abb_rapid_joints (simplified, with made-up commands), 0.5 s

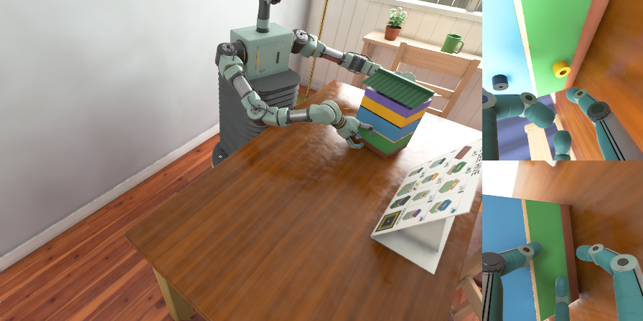R joints 69 8 -51 64 -123 70 -25, 689 92 71, 34 75 -58, -55 -34 -76, 50, tips 0 -38 147, 24 14 147, -29 16 147. L joints 59 53 -47 60 -74 68 117, 672 361 67, 58 -72 -38, -53 1 -85, 19, tips 0 14 153, 16 -9 109, -16 -9 108. Torso joints 181. Base. Camera 1231 -863 807, -62 40 -68, 52 86 3
T_ROB_R: MoveAbsJ [69.1,8.2,-50.7,63.7,-123.0,69.7,-24.9], v10, fine, tool0;
T_ROB_R: g_MoveTo 50.2;
T_ROB_R: Set_thumb [0.0,-38.1,147.3];
T_ROB_R: Set_index [24.2,14.2,146.7];
T_ROB_R: Set_middle [-29.2,15.7,146.7];
T_ROB_L: MoveAbsJ [59.4,53.4,-46.8,60.4,-73.6,68.3,117.4], v10, fine, tool0;
T_ROB_L: g_MoveTo 18.6;
T_ROB_L: Set_thumb [0.0,14.4,152.9];
T_ROB_L: Set_index [16.3,-9.1,108.7];
T_ROB_L: Set_middle [-16.3,-9.4,108.0];
Set_torso [180.7];
Set_base [0.0,0.0,0.0];

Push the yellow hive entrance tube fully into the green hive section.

T_ROB_R: MoveAbsJ [73.0,13.8,-49.9,68.6,-120.6,75.5,-24.5], v150, fine, tool0;
T_ROB_R: g_MoveTo 40.8;
T_ROB_R: Set_thumb [0.0,-28.2,146.7];
T_ROB_R: Set_index [24.4,14.2,146.7];
T_ROB_R: Set_middle [-24.5,14.0,146.7];
T_ROB_L: MoveAbsJ [68.1,57.3,-48.9,52.9,-75.1,81.3,111.7], v200, fine, tool0;
T_ROB_L: g_MoveTo 9.2;
T_ROB_L: Set_thumb [0.0,0.5,146.8];
T_ROB_L: Set_index [16.4,-9.1,108.7];
T_ROB_L: Set_middle [-16.4,-9.5,108.5];
